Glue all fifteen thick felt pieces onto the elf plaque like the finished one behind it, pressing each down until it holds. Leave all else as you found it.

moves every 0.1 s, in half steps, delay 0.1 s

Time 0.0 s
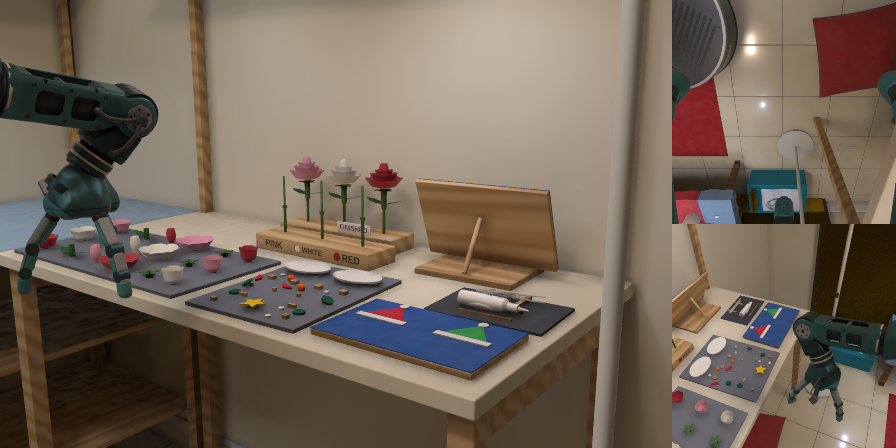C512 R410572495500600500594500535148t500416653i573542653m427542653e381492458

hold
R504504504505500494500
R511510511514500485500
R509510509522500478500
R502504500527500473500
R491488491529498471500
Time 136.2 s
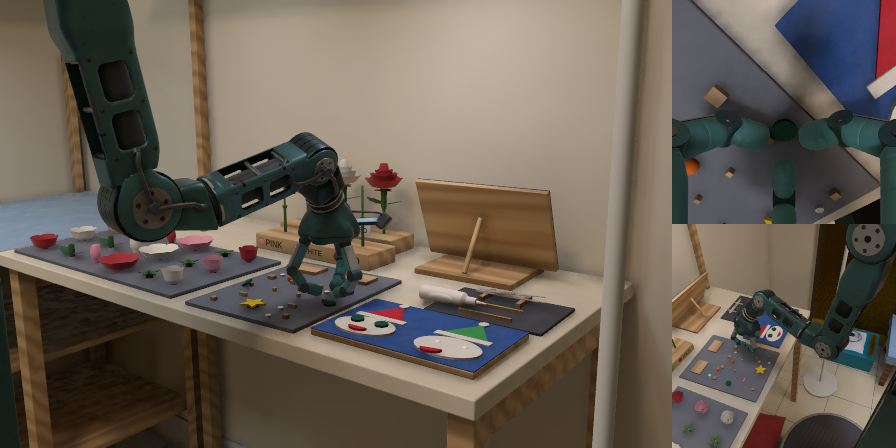C512 R496594530500600500463500407025t500479637i518511637m482510637e435542477

R500516500
R500508500
R500504500
hold
hold
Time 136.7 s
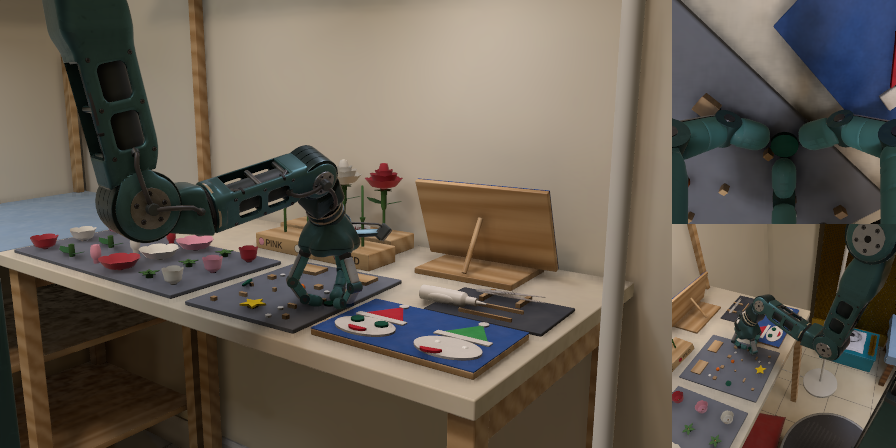C512 R496596530500600500463500407025t500479637i518511637m482510637e435542477

Rt500502500i497498500m503498500
Rt500505500i495497500m505497500
hold
Rt500504500i495497500m505497500
Rt500499499i499500499m501500499
Rt500501498i497498497m503498497
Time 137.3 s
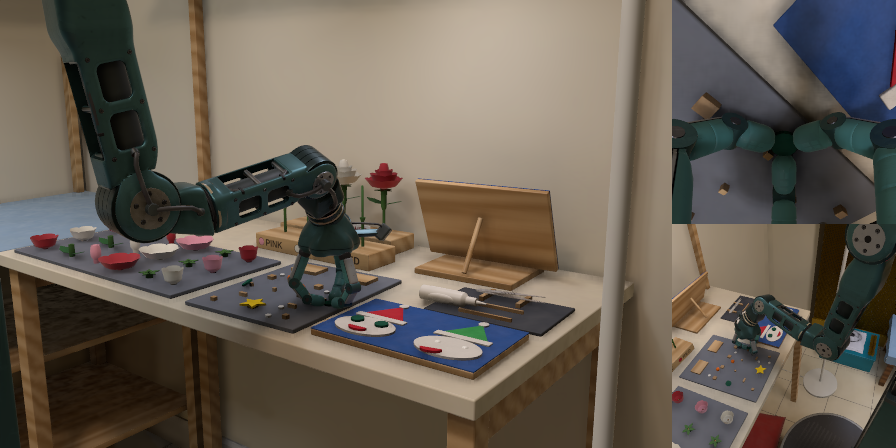C512 R496596530500600500463500407016t500483637i514508637m486508637e435542477

Rt500503497i495497496m505497496
hold
Rt500503499
Ri495497497
Rt500504498i494497497m505497497
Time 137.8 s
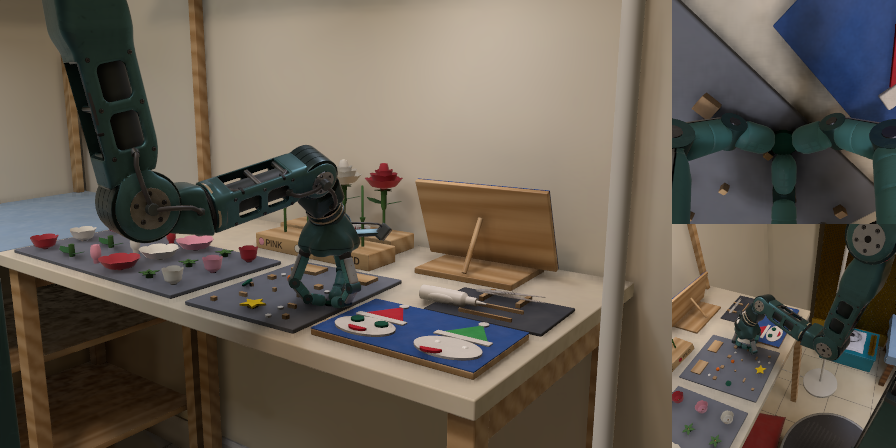C512 R496596530500600500463500407015t500483636i514508636m487508636e435542477

R500498500m506497497
R500478500m505497497
R503454497t500503498i495497497m504497497
R517428481i496497497m504498497
R532420459
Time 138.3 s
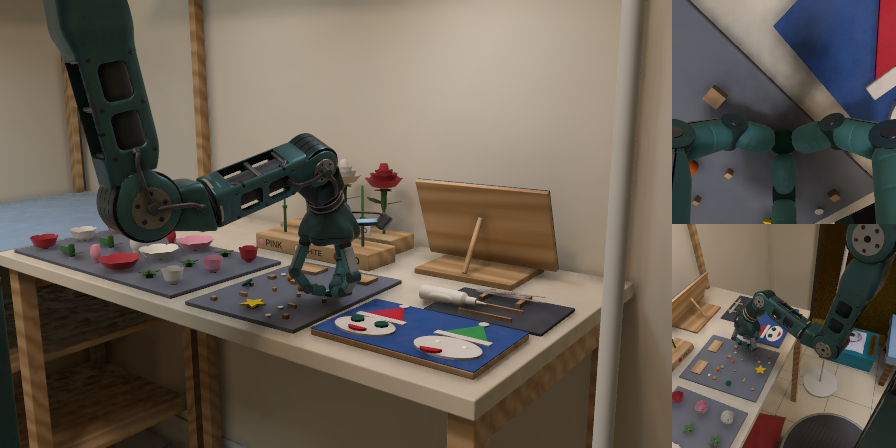C512 R497587529500600500463500407015t500483636i514508636m487508636e436542477

R553440435t500502499m503498498
R568470416i497498498
R576490406500502500500
R577498404
R577504404
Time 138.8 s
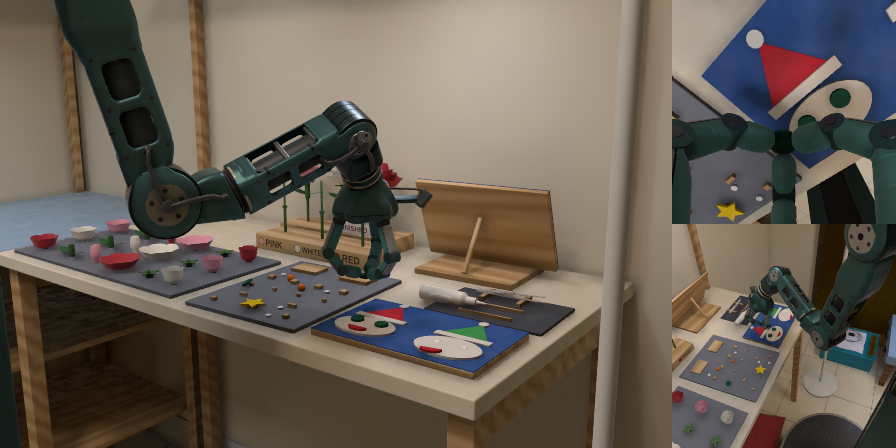C512 R514579508500600501462501407015t500483636i514508636m487508636e445540475

R576510406
R574518412498502499500
R566526419
R553526435
R536520456
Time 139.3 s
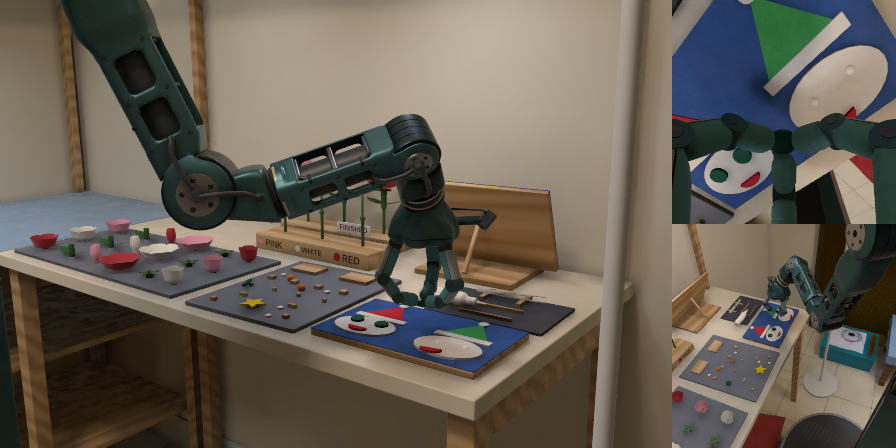C512 R531584486500600500461500408015t500483636i514508636m487508636e459536470

R518510477
hold
R500500500
hold
R499504502t500503498i496497497
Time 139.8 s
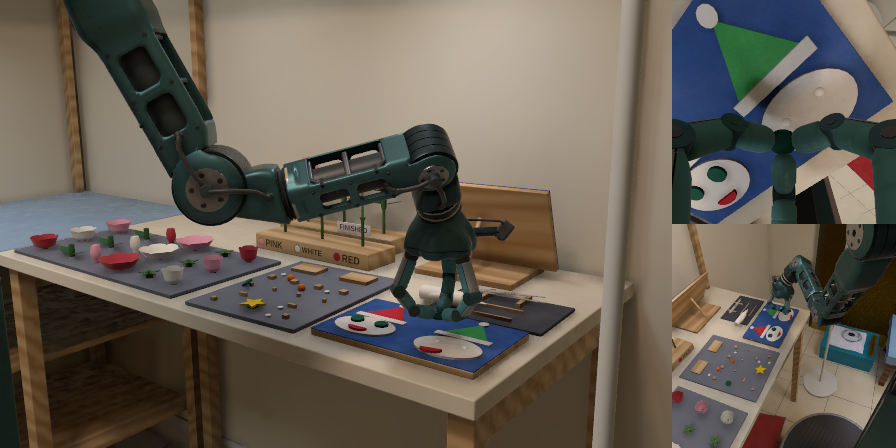C512 R533585483501600500461500408015t500483636i514508636m487508636e461535469

R497518501t500505497i494496496m505496497
R496532500499500502500
R498536499i494496495m506496496
R500530500
R500520500
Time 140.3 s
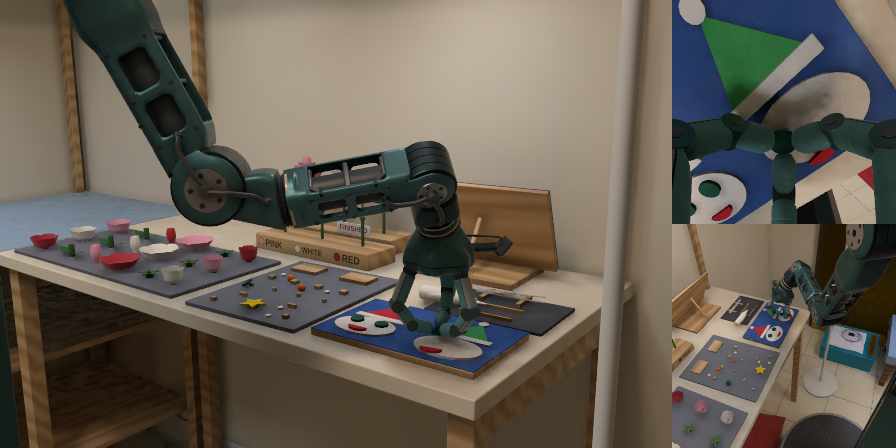C512 R533592483500600500461500408015t500483636i514508636m487508636e460535469

R500514500i494496496
R500508500
Rt500504498i495497497m504497497
Rt500501499i498499499m502499499
R500504500t500499500i501500500m499500500
Rt500498500i501501500m499501500
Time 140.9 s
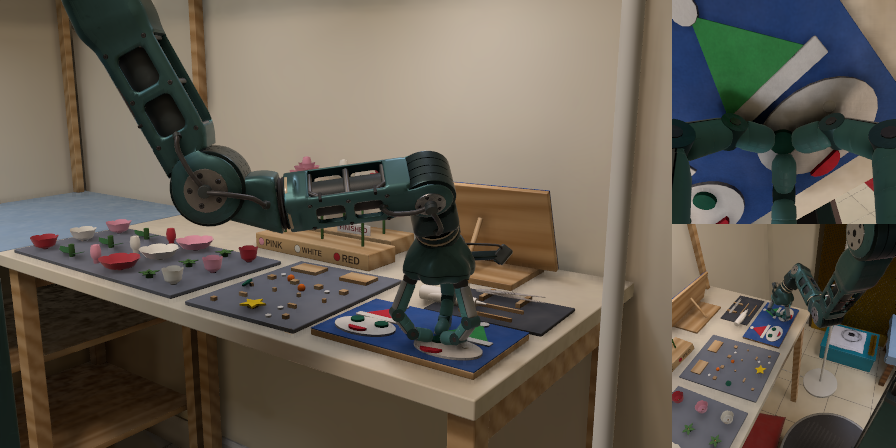C512 R533594483500600500461500408015t500483636i514508636m487508636e460535469

Rt500497500i502501500m498501500
Rt500497500i503502500m497502500
Rt500497500i504502500m496502500
hold
hold
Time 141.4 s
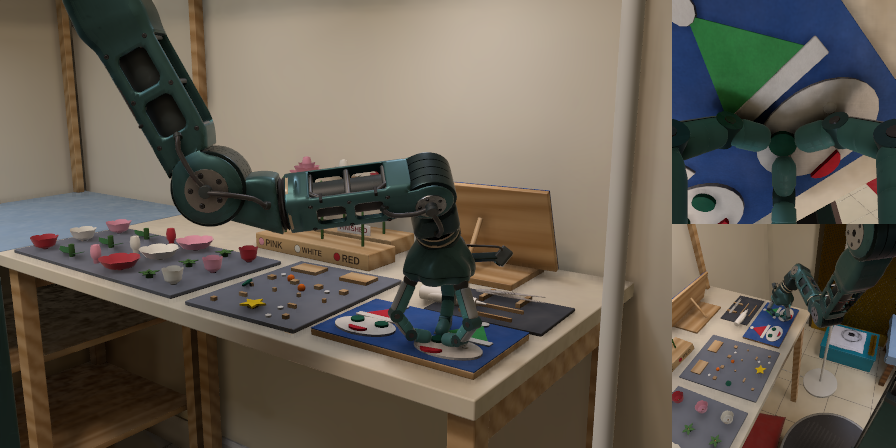C512 R533594483500600500461500408024t500479636i518510636m483510636e460535469

hold
hold
R499492502
R495484507
R486486518
R480494528
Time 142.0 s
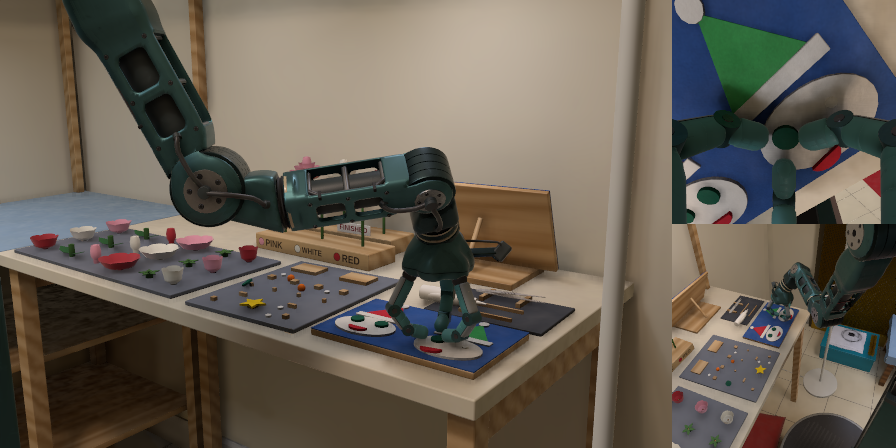C512 R532592485500600500461500408025t500479636i518510636m482510636e459536470

R484502522
R494506508
R499510502
R500510500
R501508498
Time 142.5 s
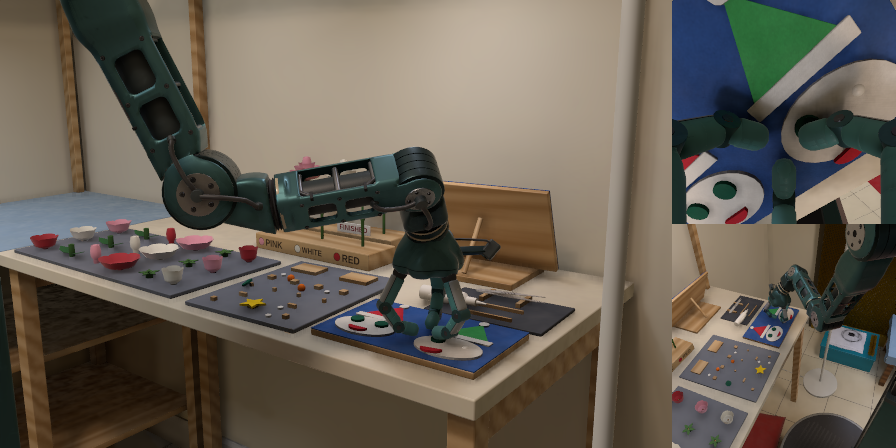C512 R530593488500600500461500408025t500479636i518510636m482510636e457537471

hold
Ri501501502
hold
hold
R499500502i502501503
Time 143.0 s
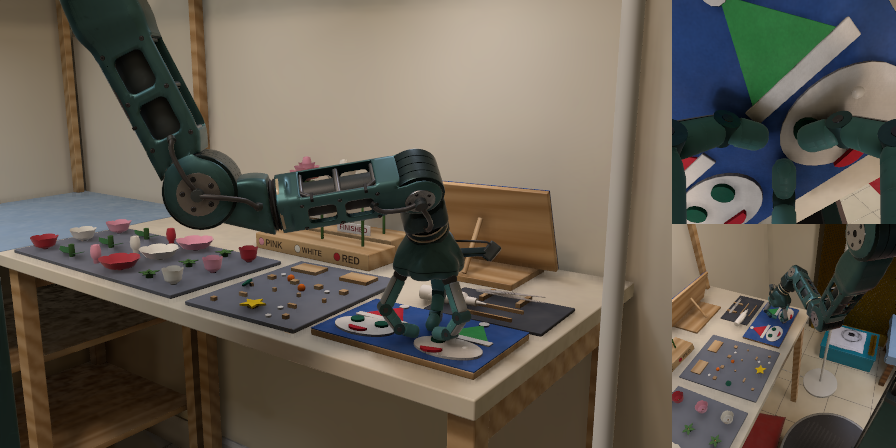C512 R530593487500600499461500408025t500478636i517510635m482510636e457537471

R499494502
R499490502i503502503
R500486500i502501501
R497468501i500500499
R493448506
